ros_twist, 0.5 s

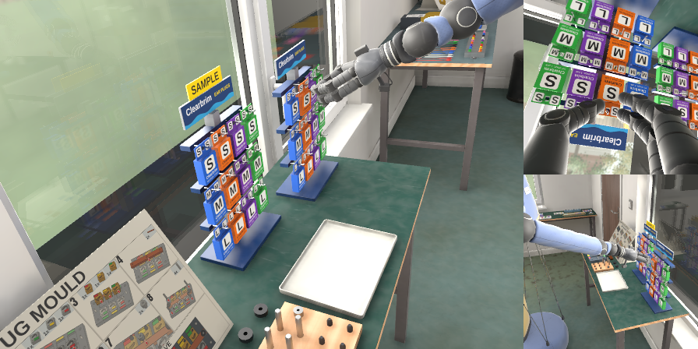R 871 -430 313, 87 23 -45, -31 94 -13, 20, tips 0 -21 176, 15 22 178, -15 21 178. Base. Camera 325 494 692, 57 -65 -50, -80 -59 -13

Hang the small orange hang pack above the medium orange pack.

twist: {linear: {x: 0.041, y: 0.009, z: 0.009}, angular: {x: -0.04, y: -0.06, z: 0.00}}
gripper: {position: 0.015}
thumb: {thumb_x: 0.000, thumb_y: -0.001, thumb_z: 0.000}
index: {index_x: 0.000, index_y: 0.000, index_z: 0.000}
middle: {middle_x: 0.000, middle_y: 0.000, middle_z: -0.001}
cmd_vel: {linear: {x: 0.000, y: 0.000}, angular: {z: 0.000}}
